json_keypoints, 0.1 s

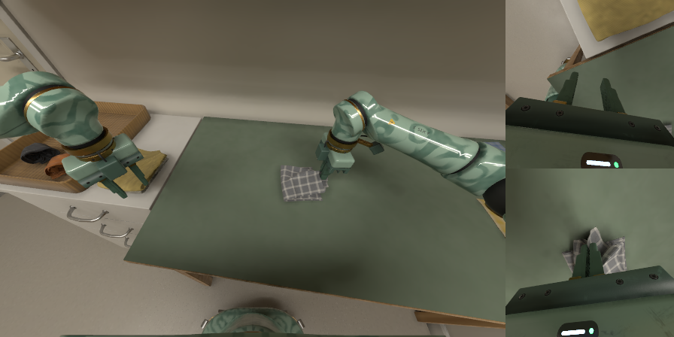R 514 -218 841, -1 1 -100, -100 2 1, 3. L 423 292 911, -1 -1 -100, 72 -69 0, 40. Base. Head 0 50. Camera 194 0 1253, 64 0 -77, 0 -100 0
{"right": {"points": [515.0, -219.0, 961.4, 525.3, -217.8, 841.3, 502.3, -217.4, 841.6]}, "left": {"points": [425.0, 293.1, 1030.6, 445.1, 271.2, 910.5, 401.6, 313.2, 910.7]}, "base": [0.0, 0.0, 0.000], "head": [0.000, 0.874]}

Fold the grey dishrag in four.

{"right": {"points": [515.0, -197.4, 977.0, 524.0, -201.0, 856.9, 503.6, -200.7, 857.1]}, "left": {"points": [425.1, 293.4, 1030.4, 445.1, 271.5, 910.3, 401.7, 313.4, 910.5]}, "base": [0.0, -0.1, 0.000]}
